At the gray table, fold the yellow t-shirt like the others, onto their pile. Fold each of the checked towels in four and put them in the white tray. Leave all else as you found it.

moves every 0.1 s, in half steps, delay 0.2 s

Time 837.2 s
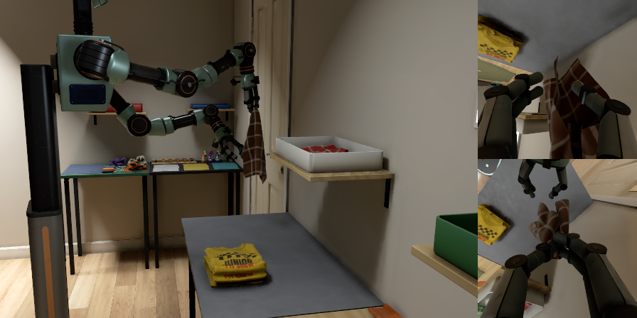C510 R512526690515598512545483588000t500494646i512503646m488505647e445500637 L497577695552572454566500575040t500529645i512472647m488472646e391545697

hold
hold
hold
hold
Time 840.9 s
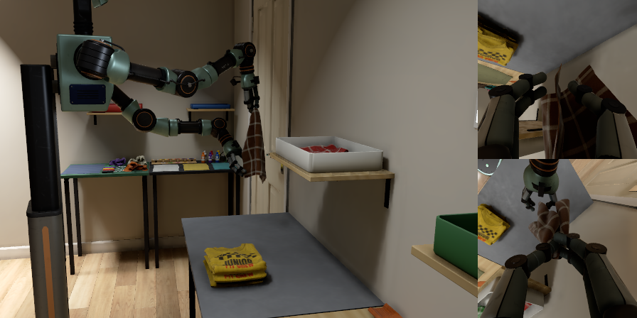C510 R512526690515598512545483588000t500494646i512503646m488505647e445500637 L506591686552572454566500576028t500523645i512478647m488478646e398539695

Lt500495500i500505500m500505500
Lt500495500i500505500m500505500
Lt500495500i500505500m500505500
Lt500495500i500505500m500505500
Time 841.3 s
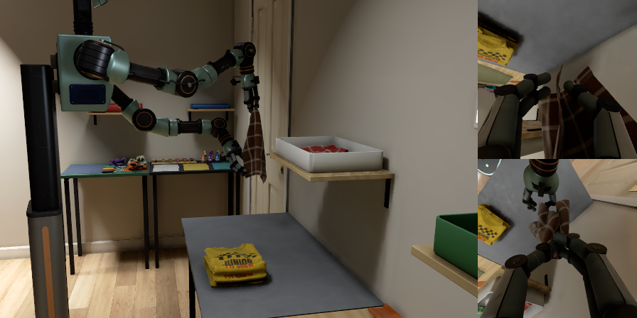C510 R512526690515598512545483588000t500494646i512503646m488505647e445500637 L506591686552572454566500576016t500517645i512484647m488484647e398539695

Lt500495500i500505500m500505500
Lt500495500i500505500m500505500
Lt500495500i500505500m500505500
Lt500495500i500505500m500505500
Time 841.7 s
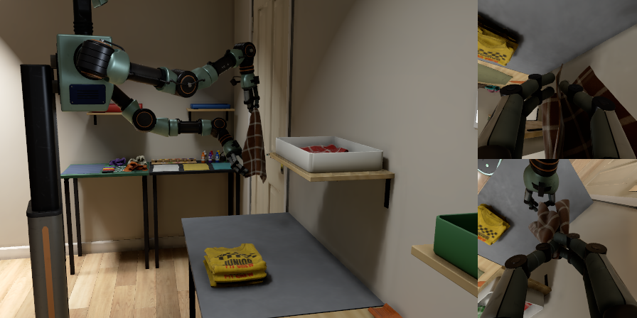C510 R512526690515598512545483588000t500494646i512503646m488505647e445500637 L506591686552572454566500576004t500511645i512489647m488489647e398539695

Lt500495500i500506500m500505500
Lt500494499i500507499m500507499
Lt500496498i500506498m500506498
Lt500486494i500512495m500511495
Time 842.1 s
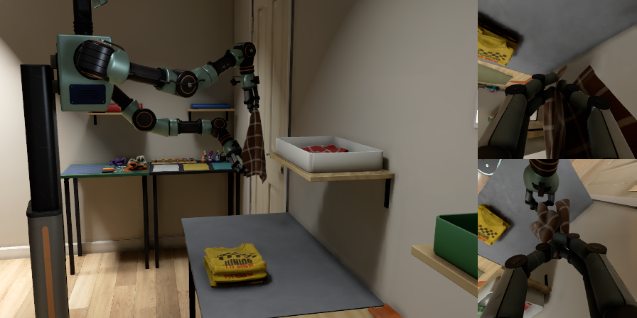C510 R512526690515598512545483588000t500494646i512503646m488505647e445500637 L506591686552572454566500576000t500508647i512492648m488492648e398539695

Lt500477487i500519490m500518491
Lt500472483i500523487m500522488
hold
Lt500474484m500520489
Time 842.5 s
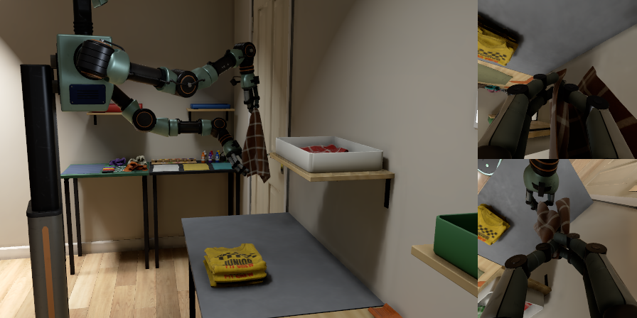C510 R512526690515598512545483588000t500494646i512503646m488505647e445500637 L506591686552572454566500576000t500506646i512494648m488495647e398539695

hold
hold
hold
hold
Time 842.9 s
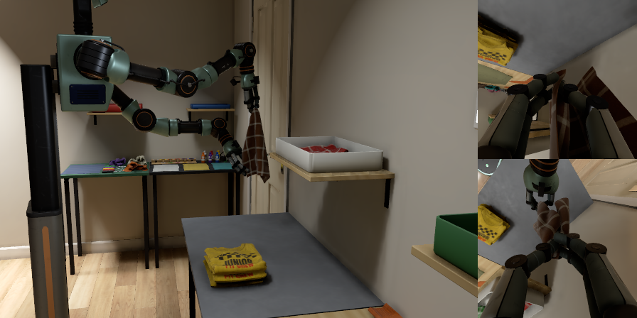C510 R512526690515598512545483588000t500494646i512503646m488505647e445500637 L506591686552572454566500576000t500505646i512494648m488497647e398539695

hold
hold
hold
hold
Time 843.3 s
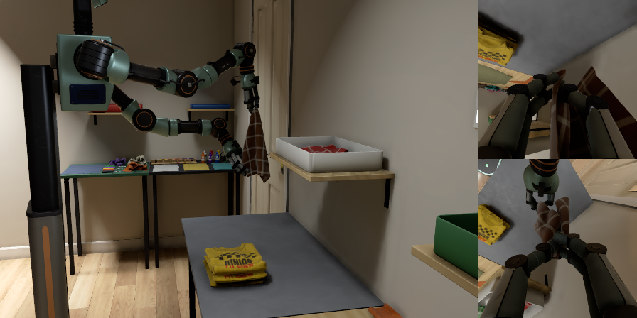C510 R512526690515598512545483588000t500494646i512503646m488505647e445500637 L506591686552572454566500576000t500505646i512494648m488497647e398539695

hold
hold
hold
hold
R498498496 L495496503
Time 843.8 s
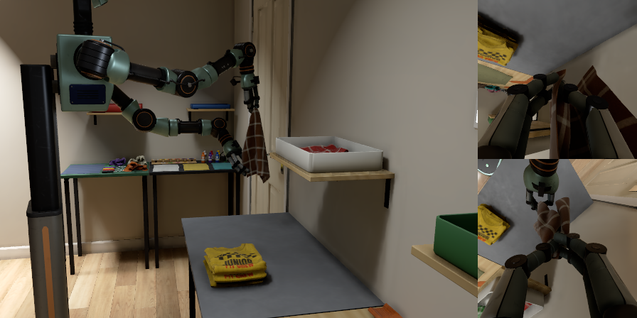C510 R512526690515598512545483588000t500494646i512503646m488505647e445500637 L506591686552572454566500576000t500505646i512494648m488497647e398539695

R502498490500496500500 L489492519503500501500
R507500481500492500500 L481488540504500503500
R509504476501490497500 L477482551506500504500
R511508477501488497500 L478480552507500506500
R509508478501486497500 L479476550507500506500
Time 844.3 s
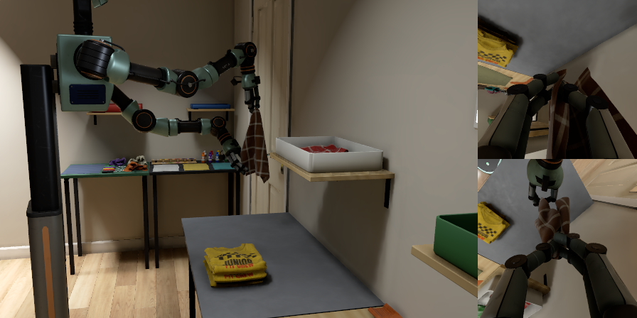C510 R513526688515598512542483589000t500494646i512503646m488505647e446500636 L505589690552573455566500576000t500505646i512494648m488497647e397540696

R509508476502484499500 L481472549507500506500
R508512474502482499500 L480470547507500506500
R509512476501482497500 L482468546510500506500
R509512476501482497500 L485464543510500506500
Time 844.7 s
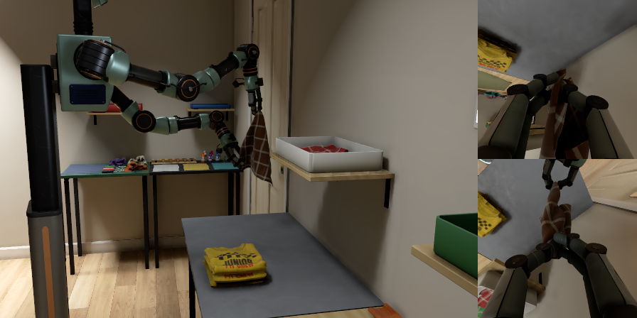C510 R516528684515598514533481593000t500494646i512503646m488505647e447504633 L501585701549577459565498576000t500505646i512494648m488496647e395541701

R506516475502480499500 L487460542510500506500
R504516476504480498500 L488458541511500508500
R504518476503478496500 L489456538511500508500
R505520478503478496500 L492454535511498508500
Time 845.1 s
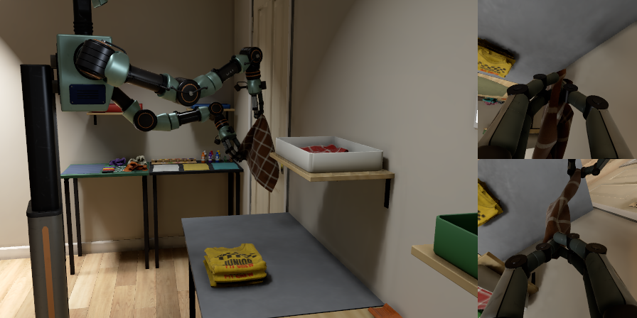C510 R518531679514598517520480596000t500494646i512503646m488505647e448508630 L498579711546582465565496575000t500505646i512494648m488496647e396540705

R505522478503478496500 L494454534511498508500
R503522479505478496500 L497450530511500508500
R501526479505476496500 L499448525511500508500
R501528479505474496500 L501442515511498510500
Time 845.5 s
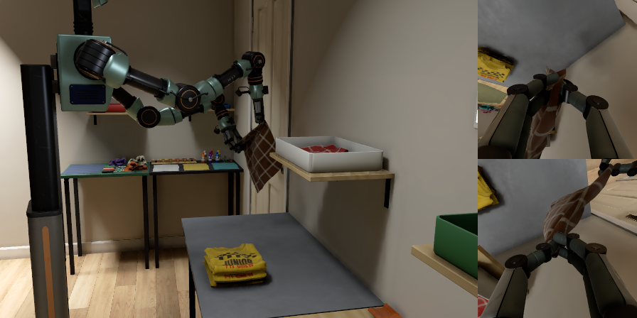C510 R519536675513597522504478597000t500494645i512503646m488505647e449513626 L497570719541587471565494576000t500505646i512494648m488496647e399536709

R500528480506474495500 L503440505511498510500
R500528482506474495500 L506440499511500510500
R498530481506474495500 L507440497511500508500
R497530484506474493500 L506440495511498508500
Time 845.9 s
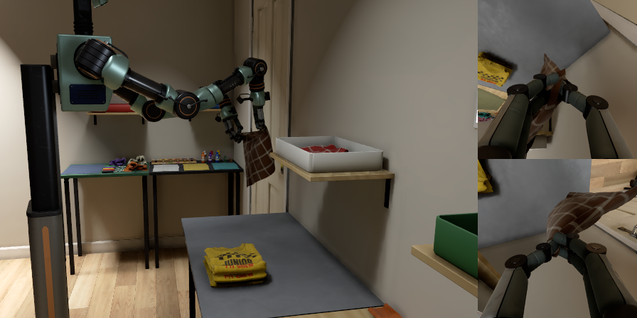C510 R520542671512595528486474596000t500494645i512502646m488505647e448519621 L497559723535591479565493576000t500505646i512494648m488496647e404529710

R495532485507474492500 L506438495511498508500
R492532488507474492500 L506440493511500508500
R490534489507474492500 L506440490511500508500
R491534491507474492500 L507444486511498508500
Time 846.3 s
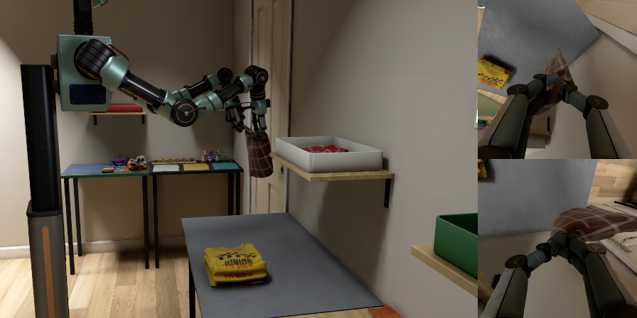C510 R520549668510594534467471590000t500494645i512502646m488505647e447525616 L499547723530595486565491576000t500504645i512494648m488496647e410520708

R490534494506472490500 L507446481512498507500
R489532496508472489500 L508452474512498507500
R489530496507474488500 L510456469512500506500
R488532497507476488500 L511458466509500505500
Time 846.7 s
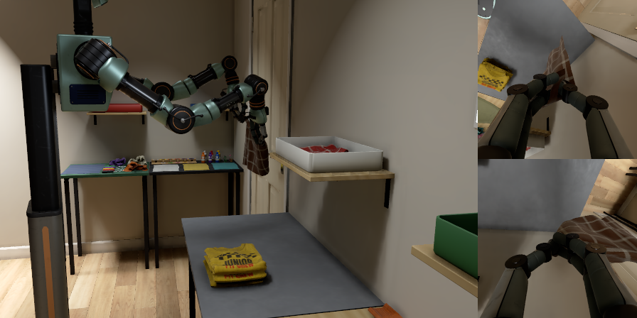C510 R519556667509591540448469580000t500494645i512502646m488505647e445530612 L501535720524597494565489575000t500504645i512494648m488496647e415510706

R487530500507478488500 L510462464509500505500
R491516500506486493500 L505476478
R494506501 L500488491
hold
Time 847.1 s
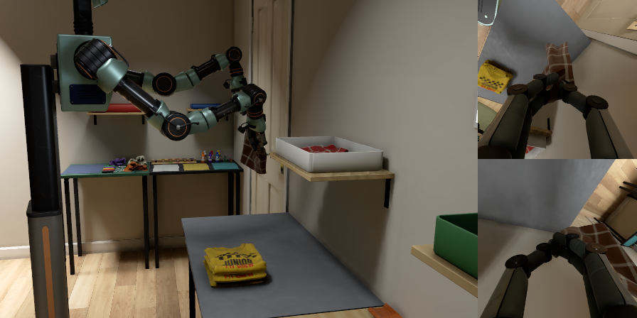C510 R517563667509588547433470568000t500495645i512502646m488505647e442536609 L504528714520598501565486574000t500504645i512494648m488496647e419501701

hold
hold
hold
hold
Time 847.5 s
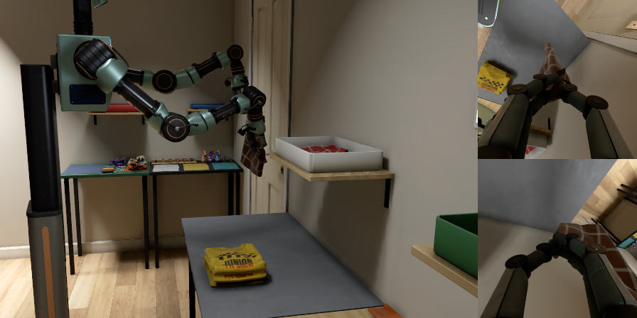C510 R516564667508587548431470566000t500495645i512502646m488505647e441536608 L504526712519598502565486574000t500504645i512494648m488496647e419499700

hold
hold
hold
hold
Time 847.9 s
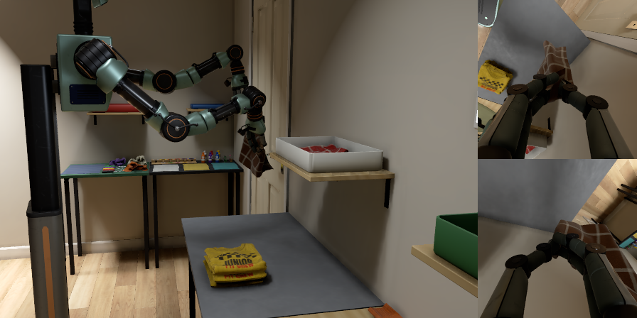C510 R516564667508587548431470566000t500495645i512502646m488505647e441536608 L504526712520598502565486574000t500504645i512494648m488496647e419499700

hold
hold
hold
hold
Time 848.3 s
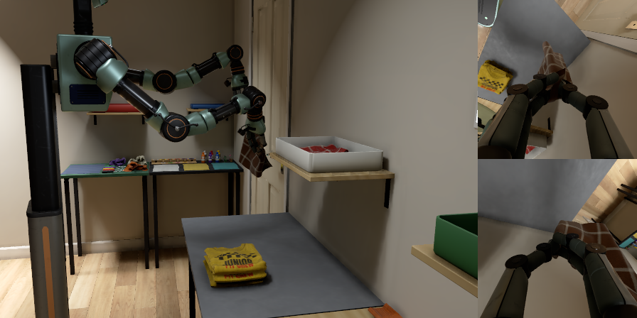C510 R516564667508587548431470566000t500495645i512502646m488505647e441536608 L504526713520598502565486574000t500504645i512494648m488496647e419499700

hold
hold
R494492507t500523486i500485491m500480489
R493488512t500510493i500497496m500493495
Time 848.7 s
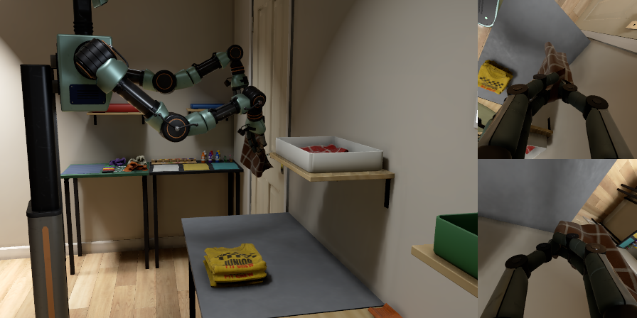C510 R516564667508587548431470566000t500495645i512502646m488505647e441536608 L504526712520598502565486574000t500504645i512494648m488496647e419499700

R492490511t500489499i500515500m500512499
Rt500478500i500520501m500522500
Rt500475501i500525501m500524500
R497496499t500483501i500516501m500516500
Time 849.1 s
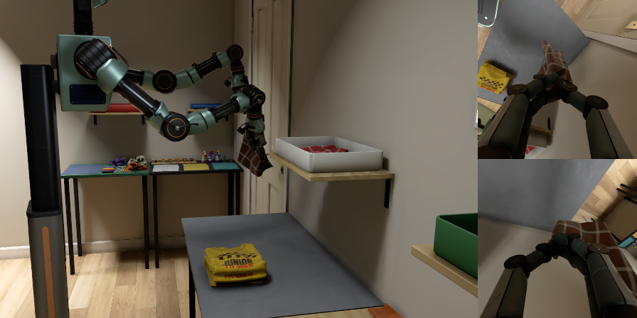C510 R516562669508587548431470566000t500493644i512506645m488507646e441536610 L504526713520598502565486574000t500504645i512494648m488496647e419499700

Rt500494500i500508500m500506500
R496496502501498497500i500502500
R487500515503490492500t500501500
R479502525505480487500m500499500
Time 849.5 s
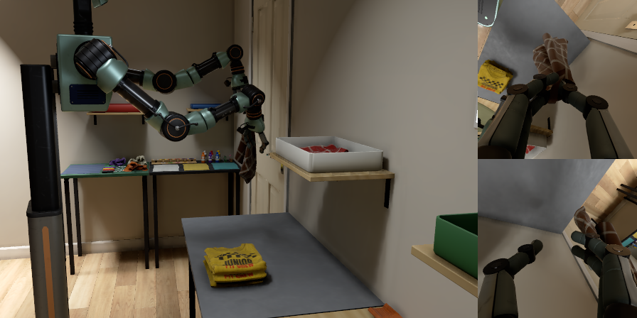C510 R516562669508587548431470566041t500470645i512528646m488529646e441536610 L504526713520598502565486574000t500504645i512494648m488496647e419499700

R478504524506478484500
R482504513507478486500
R486504504507478486500
R488506499505480487500
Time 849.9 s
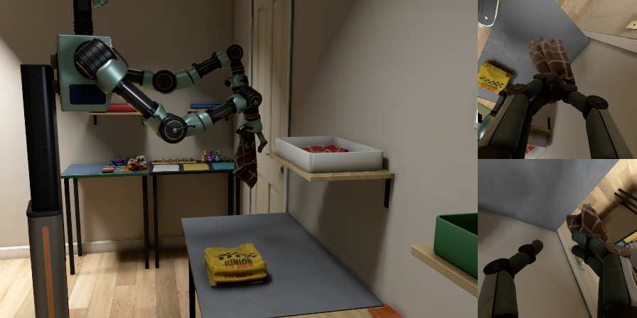C510 R513563673510585551422474557040t500471645i512528646m488528646e438538611 L504526713520598502565486574000t500504645i512494648m488496647e419499700

R488506499505480487500
R489508501505480487500
R489508501507480486500
R488508499507480486500
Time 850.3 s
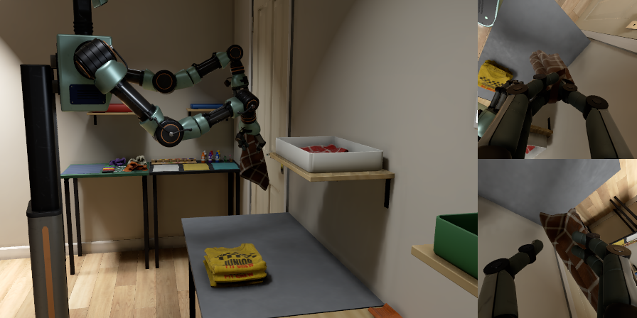C510 R511564673510582556412481543040t500471645i512528646m488528646e436541610 L504526712520598502565486574000t500504645i512494648m488496647e419499700

R489508496506480488500
R492508497505478487500
R492510497507480486500
R490512498507480486500
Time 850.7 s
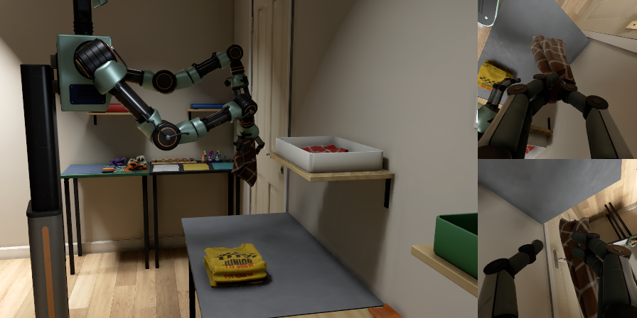C510 R509567674509579561405488529040t500471645i512528646m488528646e434543607 L504526713520598502565486574000t500504645i512494648m488496647e419499700

R489512496505480487500
R490510498505480487500
hold
R495502498
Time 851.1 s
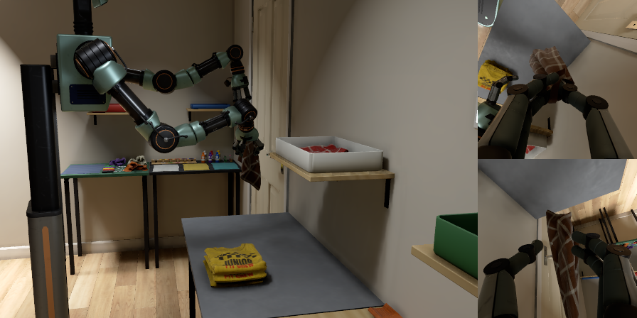C510 R508569673507576565401497514040t500471645i512528646m488528646e433545605 L504526712520598502565486574000t500504645i512494648m488496647e419499700

R497498499500500500500
hold
hold
hold
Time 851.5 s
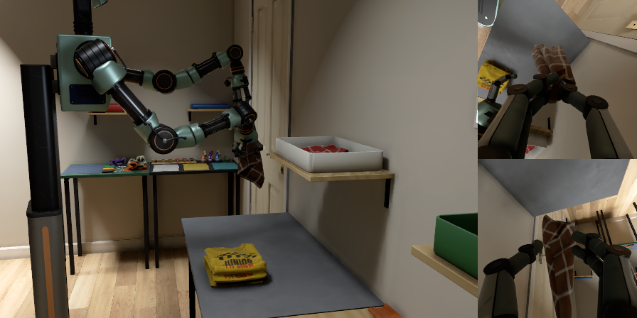C510 R507570673506575566400500509040t500471645i512528646m488528646e432546604 L504526713520598502565486574000t500504645i512494648m488496647e419499700

hold
hold
hold
hold
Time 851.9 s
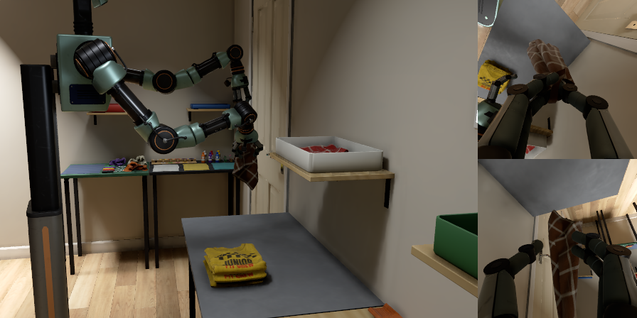C510 R507570673506575566400500509040t500471645i512528646m488528646e432546604 L504526713520598502565486574000t500504645i512494648m488496647e419499700

hold
hold
hold
hold
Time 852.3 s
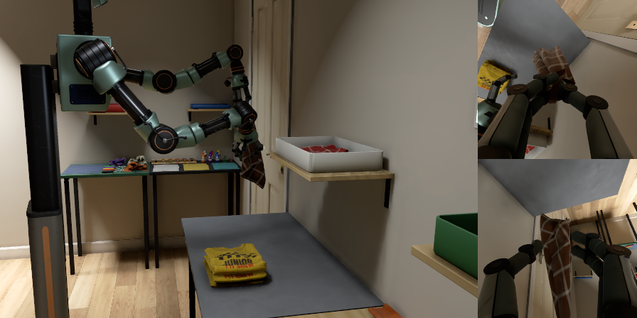C510 R507570673506575566400500509040t500471645i512528646m488528646e432546604 L504526713520598502565486574000t500504645i512494648m488496647e419499700

hold
hold
hold
hold
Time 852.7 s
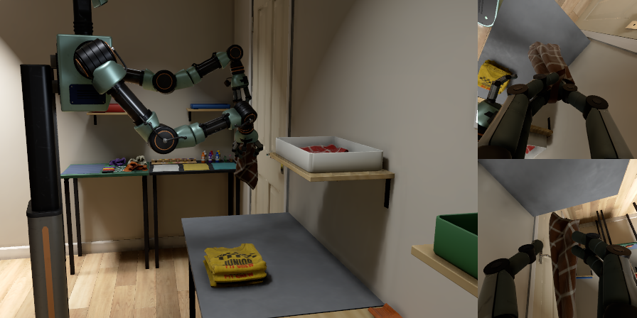C510 R507570673506575566400500509040t500471645i512528646m488528646e432546604 L504526713520598502565486574000t500504645i512494648m488496647e419499700

hold
hold
hold
hold
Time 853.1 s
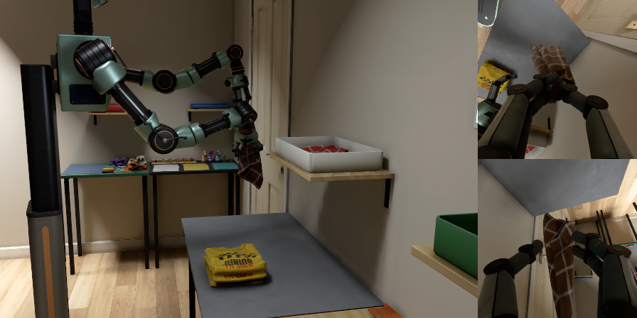C510 R507570673506575566400500509040t500471645i512528646m488528646e432546604 L504526713520598502565486574000t500504645i512494648m488496647e419499700

hold
hold
hold
hold
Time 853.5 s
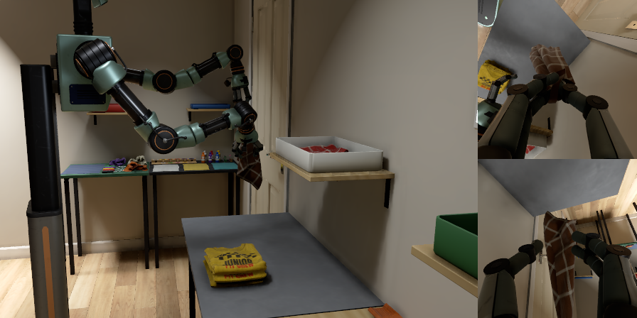C510 R507570673506575566400500509040t500471645i512528646m488528646e432546604 L504526713520598502565486574000t500504645i512494648m488496647e419499700

hold
hold
hold
hold
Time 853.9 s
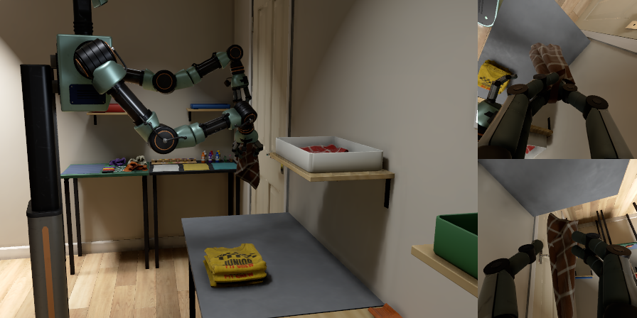C510 R507570673506575566400500509040t500471645i512528646m488528646e432546604 L504526713520598502565486574000t500504645i512494648m488496647e419499700

hold
hold
hold
hold
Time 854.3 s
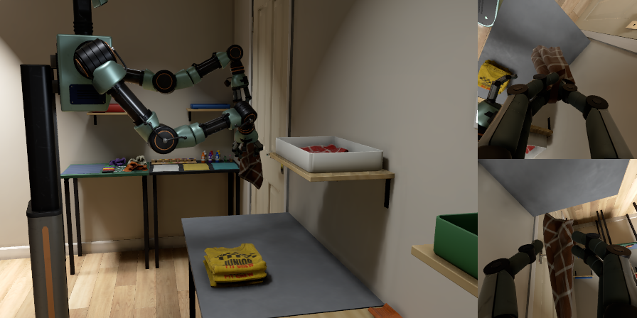C510 R507570673506575566400500509040t500471645i512528646m488528646e432546604 L504526713520598502565486574000t500504645i512494648m488496647e419499700

hold
hold
hold
hold
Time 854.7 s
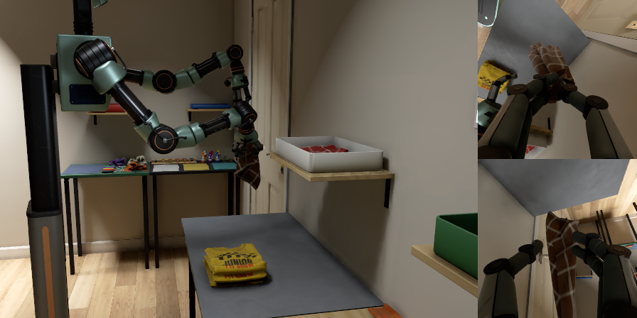C510 R507570673506575566400500509040t500471645i512528646m488528646e432546604 L504526713520598502565486574000t500504645i512494648m488496647e419499700

hold
hold
hold
hold
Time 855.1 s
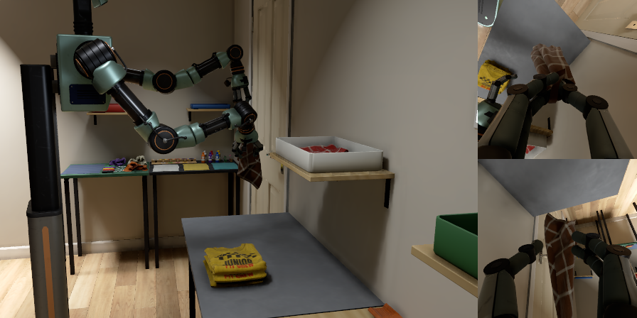C510 R507570673506575566400500509040t500471645i512528646m488528646e432546604 L504526713520598502565486574000t500504645i512494648m488496647e419499700

hold
hold
hold
hold
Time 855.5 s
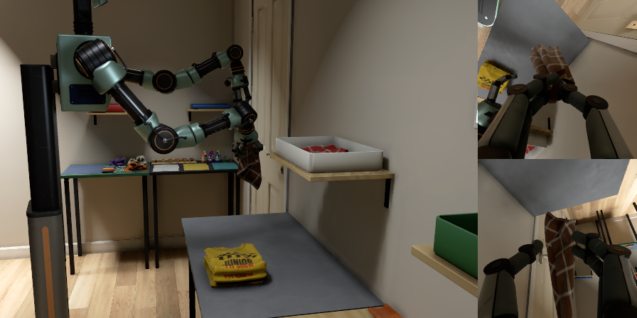C510 R507570673506575566400500509040t500471645i512528646m488528646e432546604 L504526713520598502565486574000t500504645i512494648m488496647e419499700

hold
hold
hold
hold
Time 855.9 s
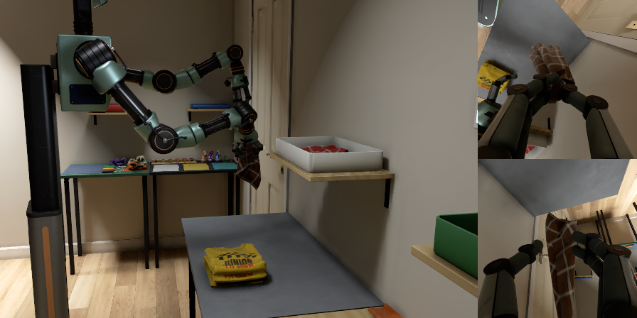C510 R507570673506575566400500509040t500471645i512528646m488528646e432546604 L504526713520598502565486574000t500504645i512494648m488496647e419499700

hold
hold
hold
hold
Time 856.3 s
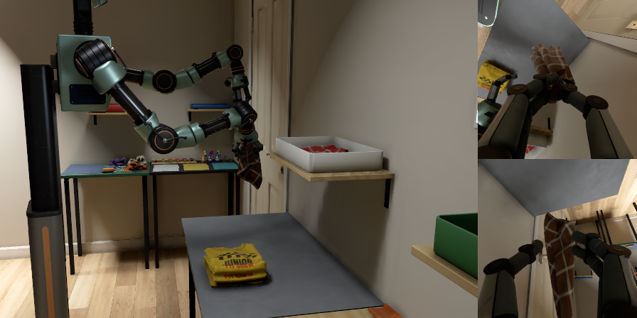C510 R507570673506575566400500509040t500471645i512528646m488528646e432546604 L504526713520598502565486574000t500504645i512494648m488496647e419499700

hold
hold
L496498500499490498500
R496496502 L496498500497482499500
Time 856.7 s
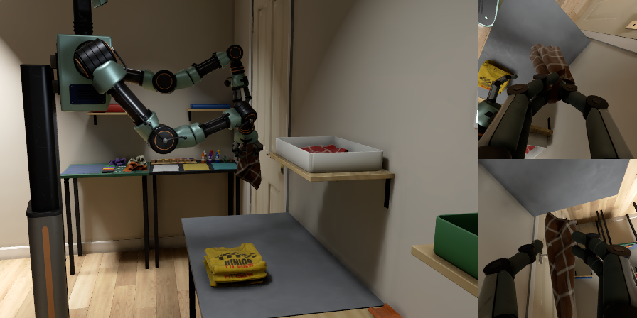C510 R507570673506575566400500509040t500471645i512528646m488528646e432546604 L504526713520598502565486574000t500504645i512494648m488496647e419499700

R495496504 L495498498496478500500
R496496506 L495496498496478500500
R496496506 L496498500495476498500
R495494504502498499500 L496498500495476498500
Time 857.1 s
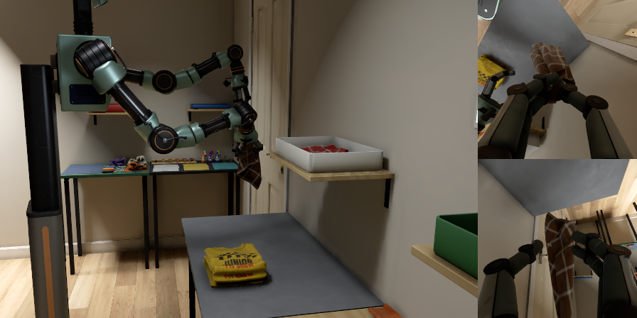C510 R507570673506575566400500509040t500471645i512528646m488528646e432546604 L504526712520598502557487581000t500504645i512494648m488496647e419499700

R495494504 L496498500496474500500
R495496504 L497498499496474500500
R496496506 L496498497493472499500
R496496506 L495498498493470499500
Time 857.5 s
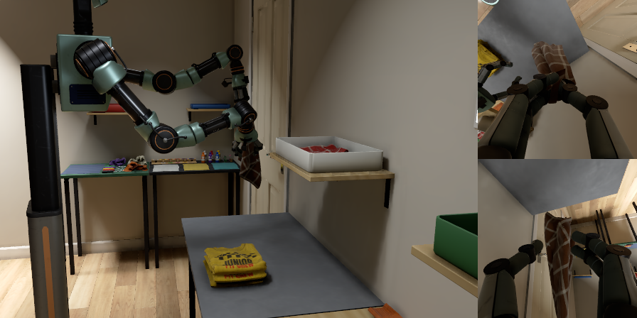C510 R507570675506574567400500508040t500471645i512528646m488528646e432545605 L504526713520598502542490590000t500504645i512494648m488496647e419499700

R494494507 L496498500495470498500
R494496507 L496498500495470498500
R494496507 L496498500493468499500
R496494506 L496496500493468499500t500476485
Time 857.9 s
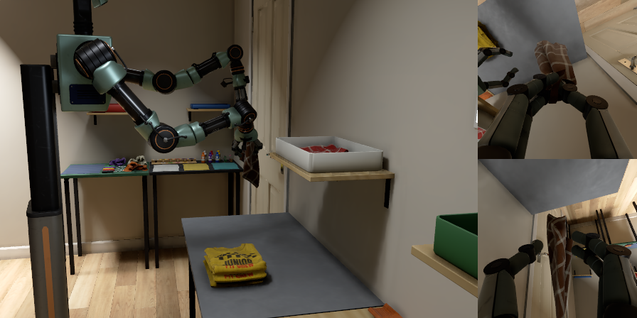C510 R507569676506574567400500508040t500471645i512528646m488528646e432545606 L504526712520598502522494597000t500504645i512494648m488497647e419499700

R496494506 L496496500493466499500
R496494506 L495498498493466499500
R496496506 L496498497493466499500
R494494507 L497498499493466499500
